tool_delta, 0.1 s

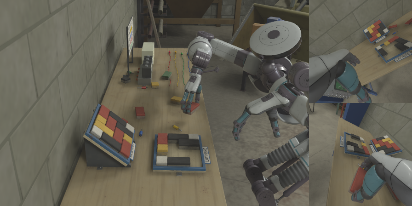R 205 818 1687, 0 100 0, -56 1 -83, 93, tips 22 3 154, 30 116 155, 6 116 155. L 362 624 1063, 0 100 0, 100 0 1, 119, tips 21 14 152, 30 -130 154, 6 -130 154. Base. Camera 914, 0 43 90, 100 0 0

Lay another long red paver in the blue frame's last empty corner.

R530549497499499491485t501520501i500486501m500492500 L500501500500500500500 B500500500
